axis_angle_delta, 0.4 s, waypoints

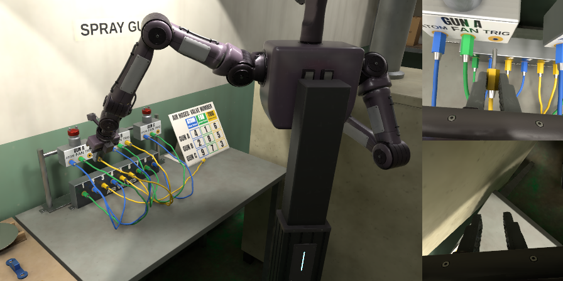R 354 -171 215, 45 6 -89, -89 12 -44, 28. L 147 747 232, 35 35 -87, 71 -71 0, 16. Base. Camera -1105 417 846, 91 -8 -40, -7 -100 3

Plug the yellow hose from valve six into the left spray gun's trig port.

right position: 0.0 -0.1 0.0; rotation: -0.65 -0.15 0.74 0.7
left position: 0.2 0.2 -0.7; rotation: 0.95 0.28 0.12 0.2; gripper: 0.0
base: 0.0 0.0 0.0
